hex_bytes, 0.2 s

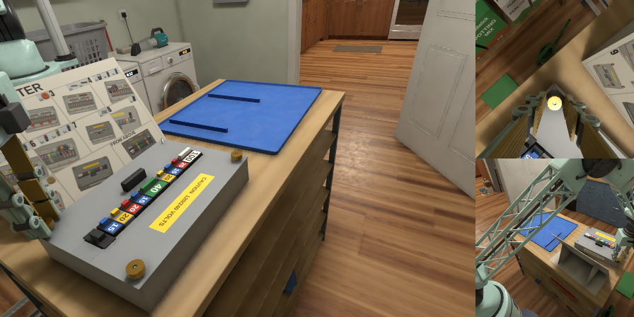R -381 330 354, 0 100 1, -18 -1 98, 35. Base. Camera 1312, -5 55 83, 100 9 0

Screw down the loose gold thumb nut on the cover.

8088047FF8147FB41DCCE800800800
